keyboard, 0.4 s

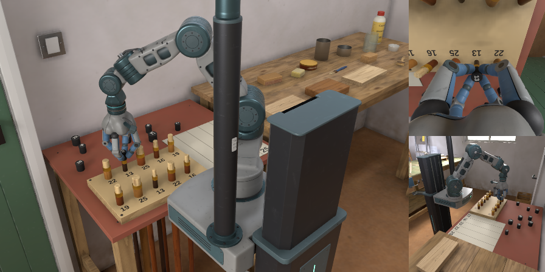R -286 727 1107, -1 100 0, -99 -1 11, 17, tips 0 -19 157, 19 0 157, 0 17 158, -18 0 157. Base. Camera 827, -1 51 86, 100 2 0

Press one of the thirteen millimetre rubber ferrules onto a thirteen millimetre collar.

> r22 z32 thumb 0 -18 0 index 18 0 1 middle 0 19 -1 ring -17 0 1
